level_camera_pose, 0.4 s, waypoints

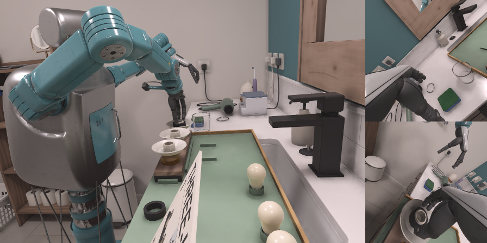R -39 246 899, 1 100 0, 29 -1 96, 50, tips 13 14 124, 25 78 125, 6 79 126. L -3 141 1178, 0 100 0, -99 0 11, 96, tips 15 12 123, 21 -106 124, 4 -106 125. Base. Camera 368, -3 28 96, 100 9 0
R490562475501600500529499596050t500500500i500500500m500500500 L499535544500600500401500511096t500500500i500500500m500500500 B500500500

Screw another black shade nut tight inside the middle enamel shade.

R488553458500600501538499593057t501497500i499505500m501503500
